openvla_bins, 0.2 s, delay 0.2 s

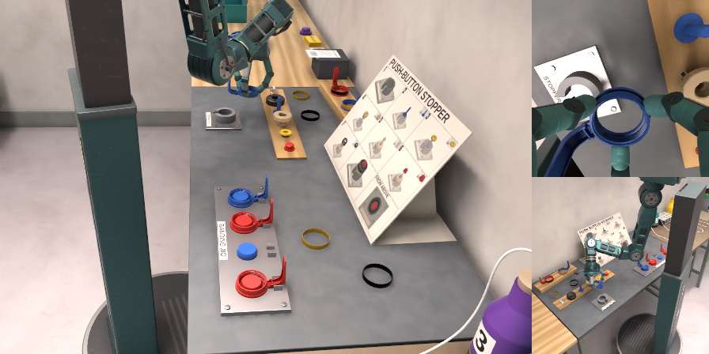R -49 -254 1450, -12 86 50, 74 42 -53, 49, tips 0 -33 152, 28 16 152, -28 16 151. Base. Camera 1486, 5 -84 -54

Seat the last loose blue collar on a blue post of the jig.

141 145 96 122 169 155 58 128 128 128 128 128 128 128 128 128 128 128 128
